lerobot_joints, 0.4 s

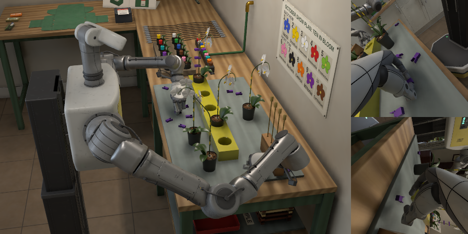R joints 52 28 -33 74 107 -97 -136, 637 -48 42, 15 69 -71, -98 21 0, 15, tips 16 29 122, 18 72 123, 7 47 81, -11 43 72. L joints -7 69 4 116 104 -83 -69, 400 449 15, 0 1 -100, 0 100 1, 0, tips 18 -42 122, 19 -65 122, 7 -49 67, -11 -47 60. Torso joints 697. Base. Camera 125 -1339 1163, 12 83 -54, 99 -16 -2
{"right_j1.pos": 52.3, "right_j2.pos": 28.0, "right_j3.pos": -33.5, "right_j4.pos": 74.2, "right_j5.pos": 107.1, "right_j6.pos": -97.2, "right_j7.pos": -135.9, "right_grip.pos": 14, "right_thumb_x.pos": 16.1, "right_thumb_y.pos": 28.8, "right_thumb_z.pos": 122.4, "right_index_x.pos": 17.8, "right_index_y.pos": 72.3, "right_index_z.pos": 123.4, "right_middle_x.pos": 6.7, "right_middle_y.pos": 46.8, "right_middle_z.pos": 80.5, "right_ring_x.pos": -10.7, "right_ring_y.pos": 43.4, "right_ring_z.pos": 71.6, "left_j1.pos": -6.6, "left_j2.pos": 69.4, "left_j3.pos": 4.0, "left_j4.pos": 116.4, "left_j5.pos": 104.4, "left_j6.pos": -82.8, "left_j7.pos": -69.0, "left_grip.pos": 0, "left_thumb_x.pos": 18.2, "left_thumb_y.pos": -41.7, "left_thumb_z.pos": 121.7, "left_index_x.pos": 18.6, "left_index_y.pos": -65.2, "left_index_z.pos": 122.5, "left_middle_x.pos": 7.1, "left_middle_y.pos": -48.8, "left_middle_z.pos": 67.5, "left_ring_x.pos": -10.7, "left_ring_y.pos": -46.8, "left_ring_z.pos": 60.2, "t1.pos": 697.0, "forward.pos": 0.0, "left.pos": 0.0, "turn_left.pos": 0.0}

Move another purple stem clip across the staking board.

{"right_j1.pos": 52.4, "right_j2.pos": 28.0, "right_j3.pos": -33.5, "right_j4.pos": 74.2, "right_j5.pos": 107.1, "right_j6.pos": -97.2, "right_j7.pos": -135.9, "right_grip.pos": 14, "right_thumb_x.pos": 15.8, "right_thumb_y.pos": 29.1, "right_thumb_z.pos": 122.3, "right_index_x.pos": 17.1, "right_index_y.pos": 72.7, "right_index_z.pos": 123.8, "right_middle_x.pos": 6.7, "right_middle_y.pos": 46.9, "right_middle_z.pos": 81.0, "right_ring_x.pos": -10.7, "right_ring_y.pos": 43.4, "right_ring_z.pos": 71.9, "left_j1.pos": -6.7, "left_j2.pos": 69.3, "left_j3.pos": 3.9, "left_j4.pos": 116.2, "left_j5.pos": 104.4, "left_j6.pos": -82.8, "left_j7.pos": -69.1, "left_grip.pos": 2, "left_thumb_x.pos": 18.0, "left_thumb_y.pos": -39.5, "left_thumb_z.pos": 121.9, "left_index_x.pos": 18.6, "left_index_y.pos": -66.2, "left_index_z.pos": 122.5, "left_middle_x.pos": 7.1, "left_middle_y.pos": -48.5, "left_middle_z.pos": 67.7, "left_ring_x.pos": -10.7, "left_ring_y.pos": -46.2, "left_ring_z.pos": 60.3, "t1.pos": 696.7, "forward.pos": 0.0, "left.pos": 0.0, "turn_left.pos": 0.0}
